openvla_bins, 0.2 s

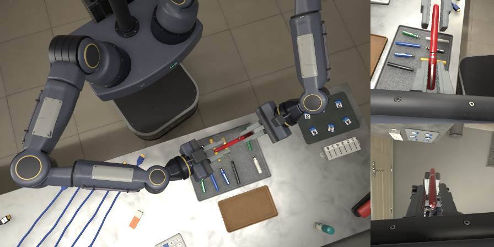R 114 72 827, 87 -37 33, -47 -82 33, 21. L 188 38 845, -67 45 60, -44 -88 17, 12. Base. Camera 1011, 0 -20 -98

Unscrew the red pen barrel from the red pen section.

128 128 128 201 97 156 49 128 128 128 128 128 128 0 128 128 128
